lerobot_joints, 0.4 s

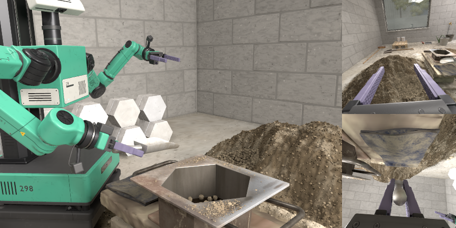R joints 52 111 -97 118 9 31 50, 407 -308 364, 64 60 -48, -70 72 -3, 21. L joints -16 51 57 123 112 -66 152, 454 340 593, 77 -61 -17, -62 -79 0, 80. Torso joints 175. Camera 580 -1072 633, -9 97 -21, 100 9 -3
{"right_j1.pos": 52.5, "right_j2.pos": 111.4, "right_j3.pos": -97.3, "right_j4.pos": 118.3, "right_j5.pos": 8.6, "right_j6.pos": 30.7, "right_j7.pos": 49.6, "right_grip.pos": 27, "left_j1.pos": -16.5, "left_j2.pos": 51.4, "left_j3.pos": 56.8, "left_j4.pos": 123.4, "left_j5.pos": 112.0, "left_j6.pos": -66.0, "left_j7.pos": 151.9, "left_grip.pos": 100, "t1.pos": 175.0}

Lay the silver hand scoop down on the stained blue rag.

{"right_j1.pos": 53.1, "right_j2.pos": 101.8, "right_j3.pos": -106.1, "right_j4.pos": 111.7, "right_j5.pos": 16.6, "right_j6.pos": 32.0, "right_j7.pos": 37.5, "right_grip.pos": 0, "left_j1.pos": -16.5, "left_j2.pos": 51.4, "left_j3.pos": 56.8, "left_j4.pos": 123.4, "left_j5.pos": 112.0, "left_j6.pos": -66.0, "left_j7.pos": 151.8, "left_grip.pos": 100, "t1.pos": 175.1}
